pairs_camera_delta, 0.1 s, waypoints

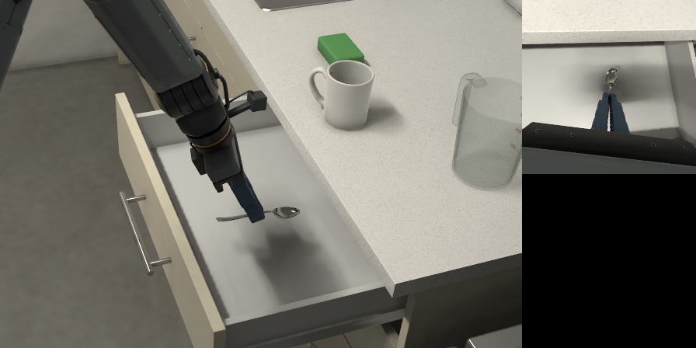R -10 61 1426, 36 68 64, 15 63 -76, 5. Camera 1794, 5 -77 -63

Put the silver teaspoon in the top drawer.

position x=-3 y=+43 z=+35 rotation rx=+0.2 ry=+0.0 rz=+0.0 grip=-5
